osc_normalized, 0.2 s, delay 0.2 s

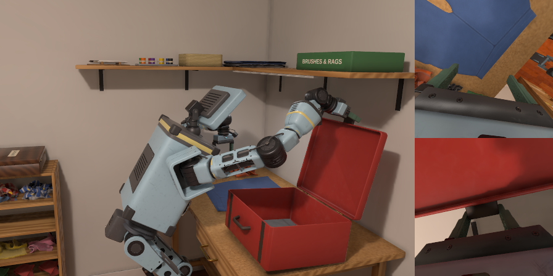R 738 -350 542, 89 4 -45, -4 100 0, 60. L 370 268 242, 0 0 -100, -94 -34 0, 110. Base. Camera -280 -1638 767, 27 94 -21, 96 -28 2

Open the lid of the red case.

[-0.022, -0.001, 0.008, 0.000, 0.000, 0.000, -0.04, 0.000, 0.000, 0.000, 0.000, 0.000, 0.000, -1.00, 0.000, 0.000, 0.000]
